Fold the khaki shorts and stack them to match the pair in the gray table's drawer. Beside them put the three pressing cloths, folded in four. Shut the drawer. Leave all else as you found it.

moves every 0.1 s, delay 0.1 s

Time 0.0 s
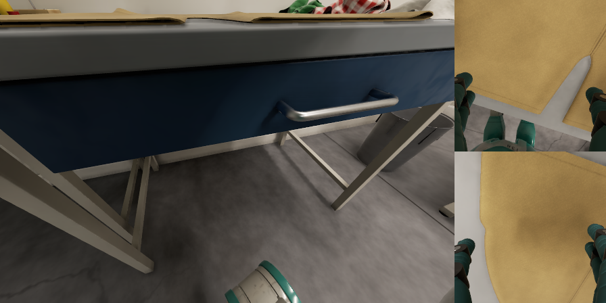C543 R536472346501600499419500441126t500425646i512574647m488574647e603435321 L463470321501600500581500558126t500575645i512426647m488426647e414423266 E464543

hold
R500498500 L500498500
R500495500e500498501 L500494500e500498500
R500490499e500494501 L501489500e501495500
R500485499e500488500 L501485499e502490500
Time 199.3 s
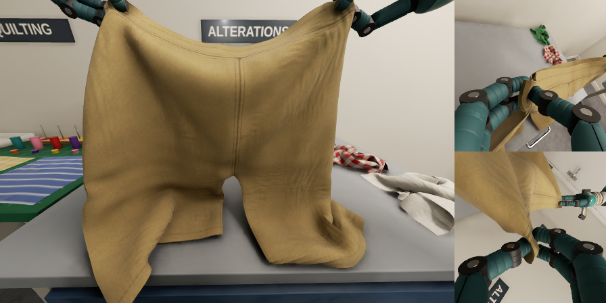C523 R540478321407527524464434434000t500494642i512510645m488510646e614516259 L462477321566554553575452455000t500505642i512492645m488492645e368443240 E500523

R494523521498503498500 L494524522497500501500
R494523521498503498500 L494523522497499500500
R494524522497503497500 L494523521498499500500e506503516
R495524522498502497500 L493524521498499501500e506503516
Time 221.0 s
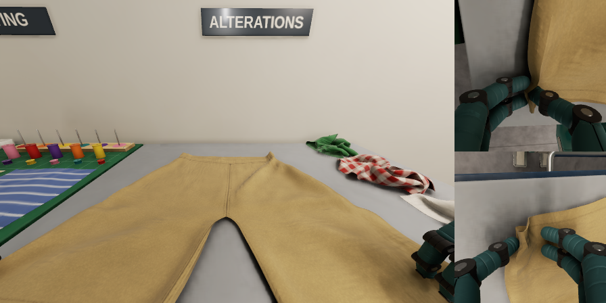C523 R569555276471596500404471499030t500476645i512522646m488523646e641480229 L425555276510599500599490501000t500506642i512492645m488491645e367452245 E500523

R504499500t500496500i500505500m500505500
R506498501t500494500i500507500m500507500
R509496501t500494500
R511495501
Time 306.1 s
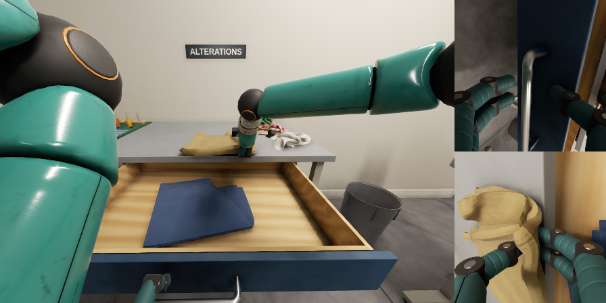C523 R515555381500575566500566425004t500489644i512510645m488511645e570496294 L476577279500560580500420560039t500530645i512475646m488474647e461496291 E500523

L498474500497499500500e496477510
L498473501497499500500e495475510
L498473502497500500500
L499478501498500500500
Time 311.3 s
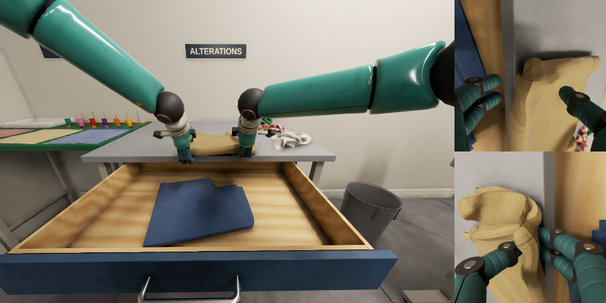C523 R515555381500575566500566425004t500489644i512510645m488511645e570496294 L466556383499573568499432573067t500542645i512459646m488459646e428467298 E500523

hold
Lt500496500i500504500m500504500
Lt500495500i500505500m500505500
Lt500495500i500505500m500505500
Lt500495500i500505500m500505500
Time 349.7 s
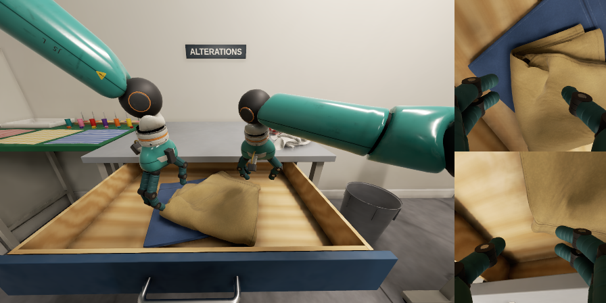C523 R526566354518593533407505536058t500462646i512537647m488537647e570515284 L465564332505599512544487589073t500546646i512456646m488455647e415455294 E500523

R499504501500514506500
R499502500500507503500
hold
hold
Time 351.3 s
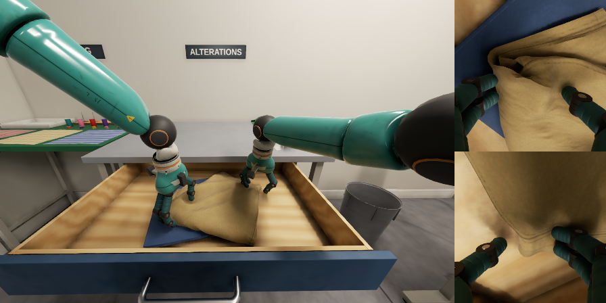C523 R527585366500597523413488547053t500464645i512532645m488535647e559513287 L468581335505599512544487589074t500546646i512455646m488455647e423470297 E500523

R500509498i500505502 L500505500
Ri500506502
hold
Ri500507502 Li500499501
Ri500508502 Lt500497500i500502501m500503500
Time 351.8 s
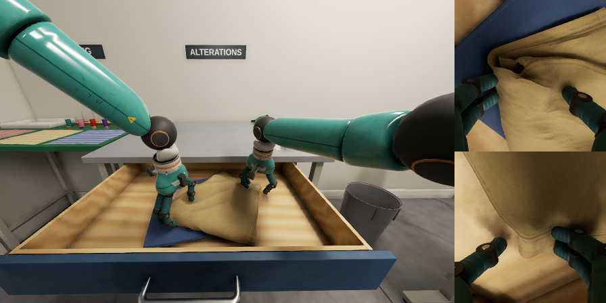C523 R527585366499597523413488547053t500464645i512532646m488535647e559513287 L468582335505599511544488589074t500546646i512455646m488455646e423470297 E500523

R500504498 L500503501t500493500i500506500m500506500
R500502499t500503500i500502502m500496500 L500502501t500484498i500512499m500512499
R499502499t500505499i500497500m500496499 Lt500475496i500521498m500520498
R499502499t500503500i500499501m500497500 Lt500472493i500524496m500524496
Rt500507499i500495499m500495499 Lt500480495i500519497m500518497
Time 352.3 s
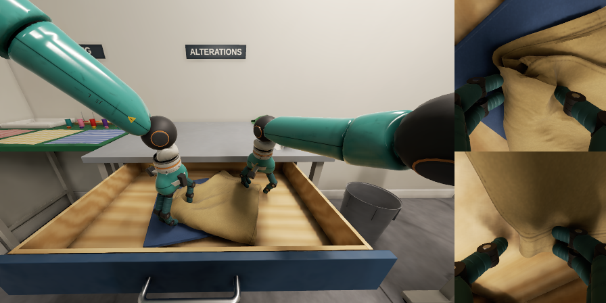C523 R527585366500597523413488547047t500467645i512531646m488532646e559513287 L468582335506599512544487589036t500525643i512472645m488472645e423470297 E500523

Rt500500501i500500501m500499500 Lt500490498i500511499m500510499
Lt500499502i500504501m500504501
Ri500502501 Lt500502503i500501502m500501502
Rt500502500i500498501m500498501 Lt500502502i500500501m500500501
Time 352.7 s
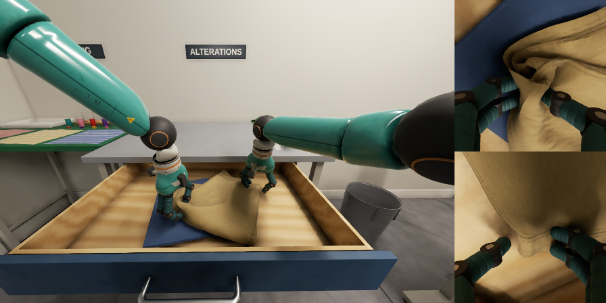C523 R527585366500597523413489548046t500468646i512531646m488531646e559513287 L468582335506599512544487589021t500519643i512481645m488481645e423470297 E500523

Rt500505499i500497500m500497500 Lt500505502i500497502m500496502
Rt500502499m500498500 Lt500511502i500490502m500490502
Rt500506499i500496499m500496499 Lt500515502i500487501m500486502
Rt500499500i500498500m500499500 Lt500514501i500488500m500487501
L500501500t500511501m500488501
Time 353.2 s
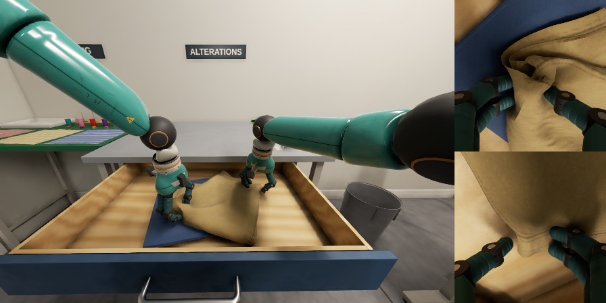C523 R527585366500597523413489548039t500473645i512529646m488528646e559513287 L468582335506599512544487589040t500529645i512471647m488474646e423470297 E500523

Ri500498501 Lt500508501i500495500m500489501
Rm500501500 Lm500490501
Rt500503500i500496500m500497500 Lt500498500i500504500m500498501
Ri500498500 Lt500496500m500502501
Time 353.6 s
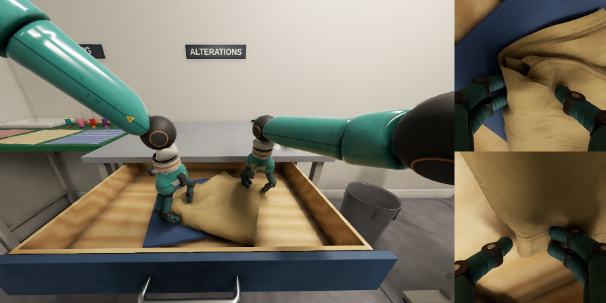C523 R527585366500597523413489548040t500471645i512529647m488528646e558513287 L468581335506599512544487589054t500537646i512466646m488468646e423470297 E500523

Rt500511497i500492498m500491498 Lt500495500
Rt500502500i500497500m500498500 Lt500498500i500500501m500500501
Rt500508498i500491498m500493498 Lt500489498i500507499m500508499
Rt500497502i500501501m500501501 Lt500480495i500515497m500515497
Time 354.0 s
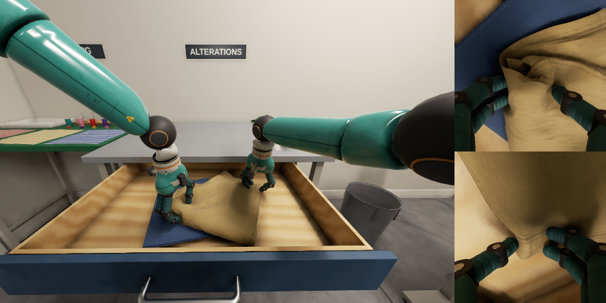C523 R527585366500597523413489548029t500478644i512526646m488522646e558513287 L468581335506599512544487589046t500533645i512470647m488470646e423469297 E500523

Rt500502500i500497500m500498500 Lt500474491i500521494m500521494
Rt500508498i500492499m500494499 Lt500477491i500519494m500519494
Rt500516495i500487497m500488497 Lt500487496i500512497m500512497
Rt500521491i500481494m500483494 Lt500493499i500506499m500506500
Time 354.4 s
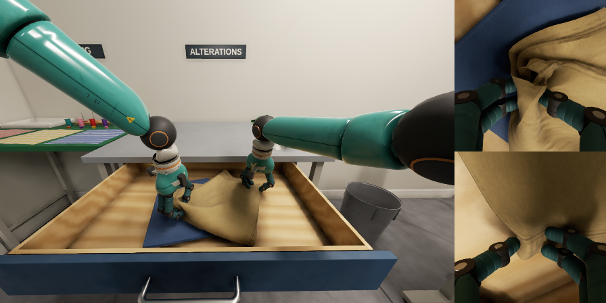C523 R526585366500597523413489547017t500485643i512522646m488516645e558513287 L468582335506599512544487589008t500513640i512488642m488488642e423470297 E500523

Rt500518492i500481494m500484495 Lt500497501i500503501m500502502
Rt500514493i500483494m500486495 L499500500t500489496i500509498m500509498
Rt500510497i500489497m500489497 Lt500486495i500511497m500511497
Rt500511496i500489497m500487496 Lt500483492i500514495m500514495
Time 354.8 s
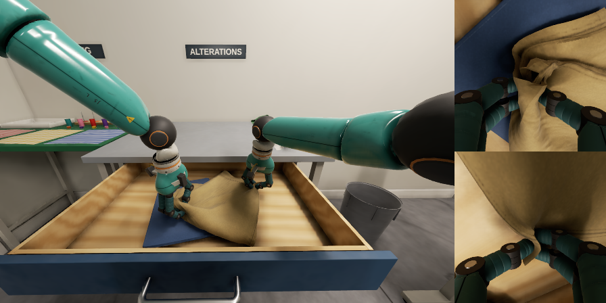C523 R527585365500597522413490548000t500496639i512510643m488509644e558513287 L468581335506599512544487589007t500512642i512489644m488489644e423469297 E500523

Rt500512494i500488496m500486494 Lt500482492i500515495m500514495
Rt500514493i500487495m500484493 Lt500481491i500515494m500515494
Ri500486495 Li500515494
Lt500480490i500516493
Rt500514492i500486494m500483493 Lm500515493
Rt500515492i500486494
hold
Ri500485494m500483492
Rt500516491
Ri500485493m500482492
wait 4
R500496501501500499500 L499498499502500499500
R499491501502499498500 L498495498504499498500
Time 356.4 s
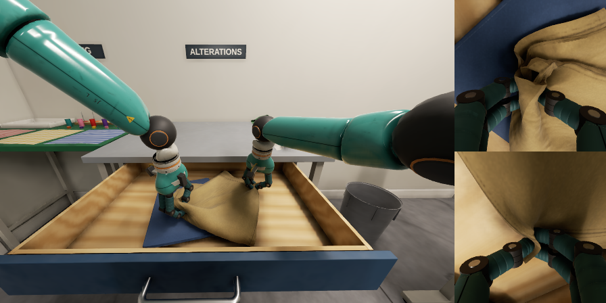C523 R527585365501597523413489548000t500496641i512509644m488509645e559513287 L468581335506599513544486589006t500512642i512490645m488490644e422469297 E500523

R497488501503498498500i500485493 L498493498504498498500
R495488501503498498500 L498493497504498498500m500516493
R492490503504497498500i500485493m500482491 L498494496504497498500
R489491505504496499500 L497496494504495499500
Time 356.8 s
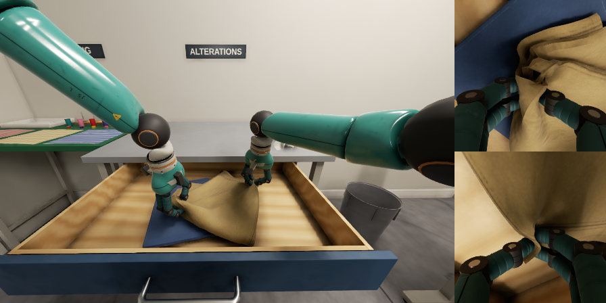C523 R525580366503596527411490545000t500496641i512509644m488509645e560513286 L468578334509598519541479589006t500512643i512490645m488490644e420465296 E500523

R487493505504494499500 L496496493504494499500e489499497
R486493506504494498500 L497496493504494498500t500479490e484502495
R486494505504494498500 L496497493503493498500e487503496
R486494506504494498500 L496497494503493498500e492501497
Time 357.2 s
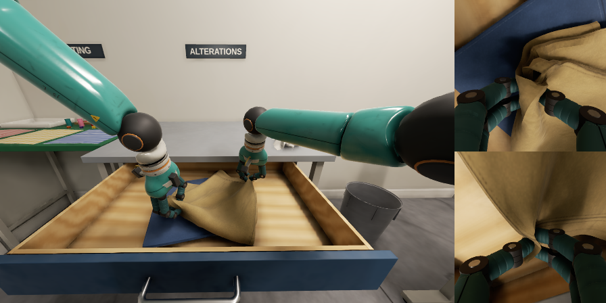C523 R519576368503594533408490537000t500496641i512509644m488509645e558512287 L466576331509596526533473591006t500512643i512490644m488490644e415465294 E500523

R486497505504494499500 L497499493503493499500t500479489i500516493e492502497
R485496505504494499500 L497498494502494500500m500517493
R486499504503493499500 L497499494502494500500
R485499505503493499500 L497499495502493499500
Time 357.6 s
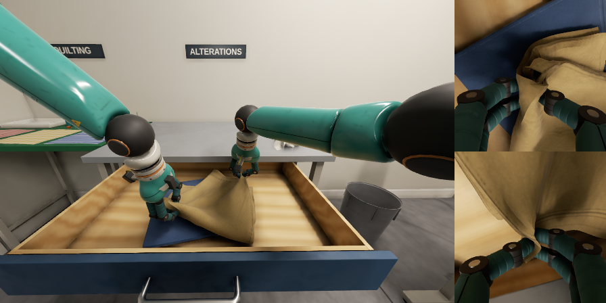C523 R513575371501592538404490527000t500496641i512509644m488509645e554511287 L465575329507595530523469592005t500512643i512490645m488490645e412466293 E500523

R486499504503494499500 L497500494501493499500i500517492
R485498504503494500500 L497499494501493500500
R485499504503494500500 L497499494502493500500t500478488
R487499504503494499500 L497500495502494500500
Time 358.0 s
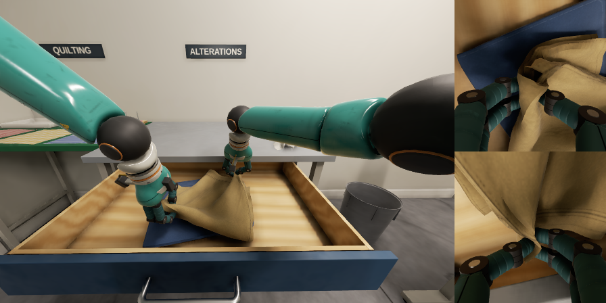C523 R507574373498591542402489517000t500496641i512509644m488509645e550510288 L464575327504594533513467593005t500512643i512490645m488490645e409467292 E500523

R492499503502496499500 L498500497501496500500
hold
hold
hold
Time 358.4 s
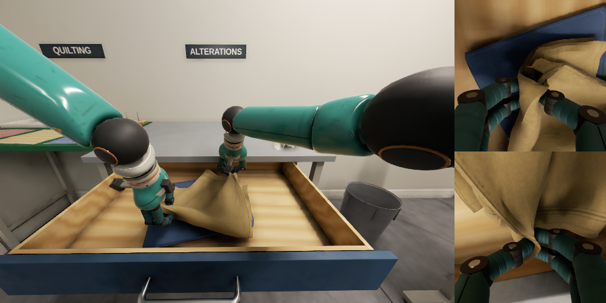C523 R504574374497590544401490512000t500496641i512509644m488509645e548509288 L463575326503594535509465593005t500512643i512490645m488490645e409468292 E500523

hold
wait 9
R492501502501497500500 L499500498500497500500
R485502503501494500500 L498500496500493499500
R482502503501492500500 L497501495500492499500
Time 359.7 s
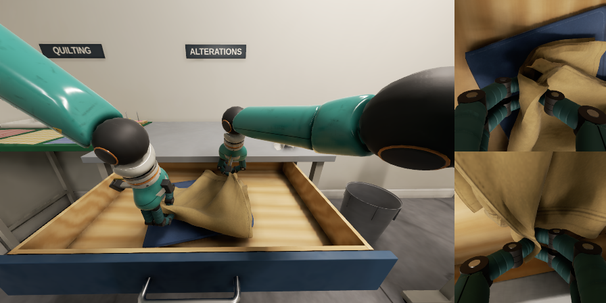C523 R502574374495589545401490509000t500496641i512509644m488509645e545508288 L463575325502594535506465594005t500512643i512490645m488490645e408469292 E500523

R483502504502492500500 L497501495500492500500e502501501
R483502504502493500500 L498501496500492500500
R484502503501493500500 L499501496500493500500
R485502503501494500500 L498502496500494500500
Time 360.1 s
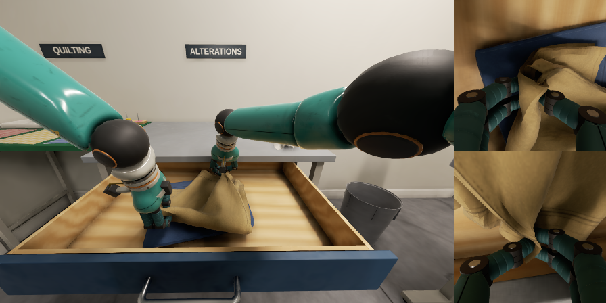C523 R494575376490588546401490498000t500496641i512509644m488509645e537504288 L462575323498594535495465594005t500512643i512490645m488490645e408470292 E500523

R486503502501495500500e465477497 L498502497499494500500
R490502500501496500500e468478496 L498502498499494500500
Re485490498 L498502498499494500500
L499502498499496500500
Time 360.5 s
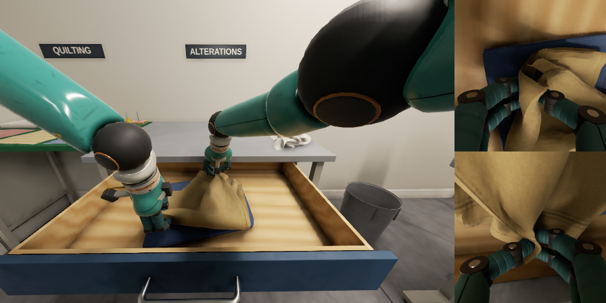C523 R489576376487588546401490491000t500496641i512509644m488509645e527497286 L461577322496594534487466593005t500512643i512490645m488490645e409471292 E500523

L499501499500498500500
hold
R500500500
hold
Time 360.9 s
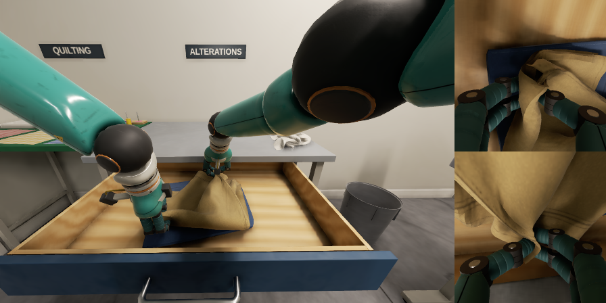C523 R489576376487588546401490491000t500496641i512509644m488509645e527497287 L461577322495594533484466593005t500512643i512490645m488490645e409471292 E500523

R500502501500500503500e514510503 L500501499499499500500
R499503501499500508500 L500502498497499500500
R500505500499499511500 L500503497496498500500
R499504500499499512500 L499502497496498499500
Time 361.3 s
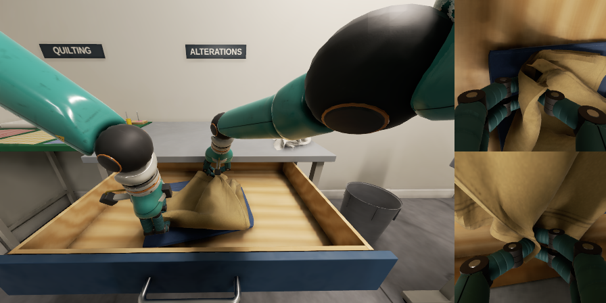C523 R489577376480587545402482491000t500496641i512509644m488509645e535502288 L461578321495595530483469594005t500512643i512490645m488490645e409471292 E500523

R499505499499499511500 L499503496496498499500
R498504500499499511500 L498503496496498500500t500478489
R498505501500500512500t500516491 L499504496496498500500
R499505501500500512500i500485493 L499504497496498499500
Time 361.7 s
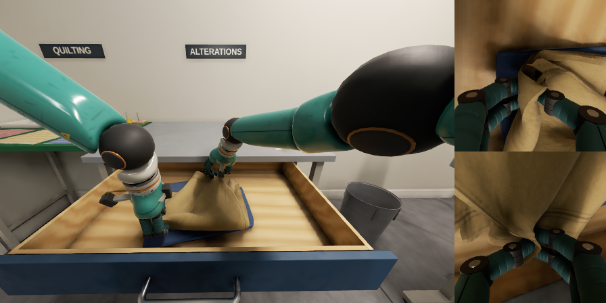C523 R488579376465583544407466490000t500497641i512509644m488509645e540506287 L460579320495597525481475595005t500512643i512490645m488490645e409472292 E500523

R500503500500500508500m500481491 L499503497m500518492
R500501500500500504500 L499501499499499500500
hold
hold
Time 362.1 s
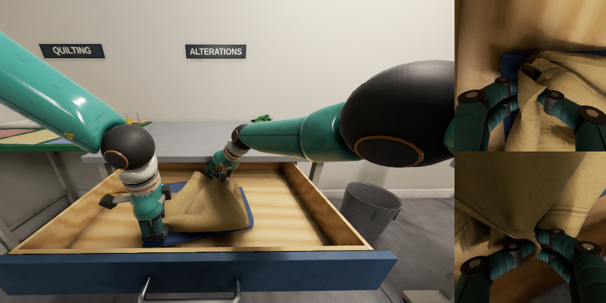C523 R487580376457579544411456490000t500497641i512509644m488509646e542508287 L460580319495598522479478595005t500512643i512490645m488489645e409472292 E500523

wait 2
R500500500t500512493i500488495m500485493 Lt500482491i500514494m500514494
Rt500497500i500501499m500500498 Lt500495497i500502498m500502498
Rt500480504i500515502m500515501 Lt500510502i500489501m500490501
Rt500475504i500519502m500519501 Lt500514502i500485501m500486501
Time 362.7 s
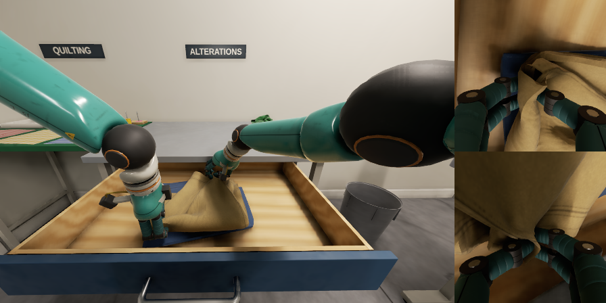C523 R487580376457579544411456490002t500492642i512511645m488511645e542508287 L460580319495598521479478595010t500514643i512487645m488487645e409472292 E500523

Rt500475504i500518502m500519501 Lt500515502i500485501m500485501
Rt500482502i500510501m500510501 Li500491501m500491501
Rt500487501i500504500m500504500 Lt500503500i500497500m500497500
Rt500490500 Lt500501500i500499500m500499500
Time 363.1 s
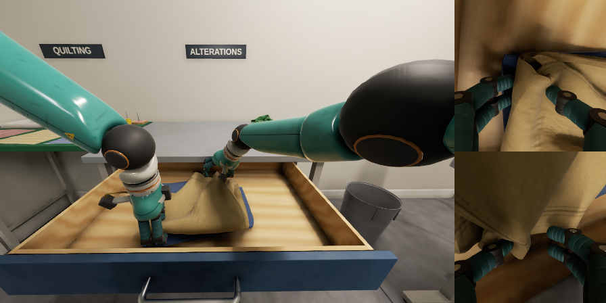C523 R487579377457579544411456490042t500469645i512528647m488528647e542508287 L460580319495598521479478595037t500528645i512474647m488474647e409472292 E500523

R502499498t500491500i500502500m500502500 L500497500t500502500i500498500m500498500
R504494496499500500500t500493500 L500492500t500502500
R507491494t500496501 L501488500
R508488493t500500501 L501487500
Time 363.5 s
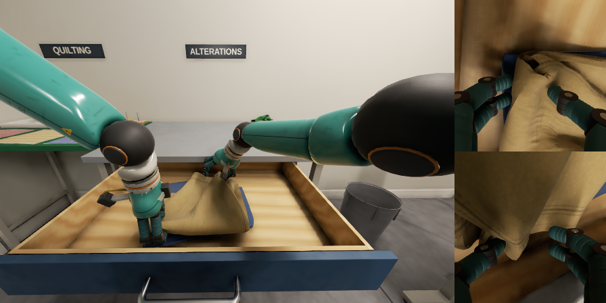C523 R489577375457579544410457491051t500461645i512529647m488530647e548512286 L460577319495598521479478595040t500529645i512472647m488472647e408470292 E500523

R511486491t500506500 L500485500t500502500i500498500m500498500e498486499
R516483490t500507500 L500481500e498483499
R521481490t500506500 L500478499i500498500
R523481489500499499500 L500478499m500499500
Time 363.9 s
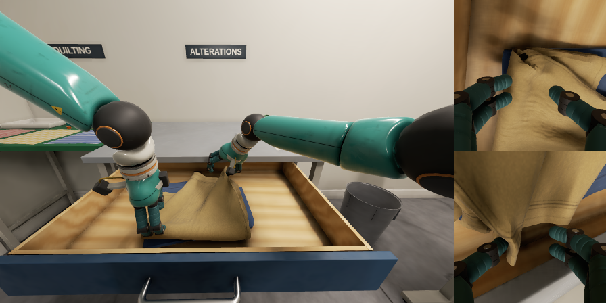C523 R496570371457579543410457491046t500467646i512530647m488530647e562516284 L460569318495598521479478595043t500531645i512471647m488471647e407464291 E500523

R524481490500497498500t500502500 L500479502500502500500t500503500i500496500m500496500
R526484490500495496500 L498483504499504500500
R528485490500494494500 L497485505499506500500m500497500
R528486490499493494500 L497486506500507500500
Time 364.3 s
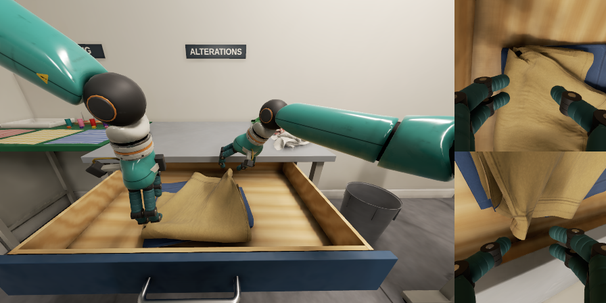C523 R507563366459582541409462485044t500469646i512530647m488530647e576516282 L459561320496598521484479596049t500533645i512468647m488467647e404458289 E500523

R528486490499493494500 L497487506500507500500
R528486490500493493500 L497487506500506500500e496488496
R529486490500493493500 L497486507500506500500e496489496
R529486490499493493500 L497486506500507500500e497489496
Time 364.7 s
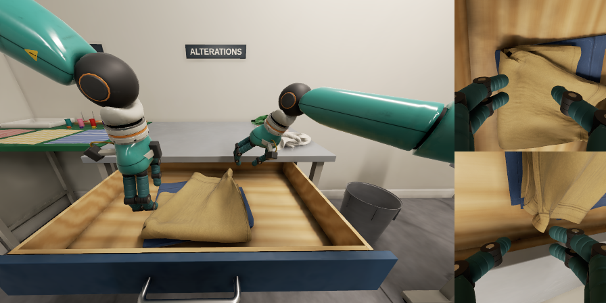C523 R520556362464585537407471475044t500469646i512530647m488530647e587513281 L458555323498598522494478597049t500533645i512467647m488467647e402454288 E500523

R521490493499495495500 L497491504500505500500e497493497
R508495498500497498500 L499496502
R501500499
hold
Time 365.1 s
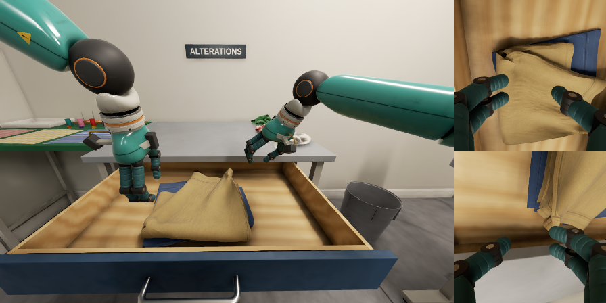C523 R525553360466587535408475470044t500469646i512530647m488530647e591511281 L457552324499598522498478598049t500533645i512467647m488467647e402451287 E500523

Lt500501500i500499500m500499500
L501501503501504500500t500504500i500497500m500497500
L501502508503511501500
L501504511505516501500
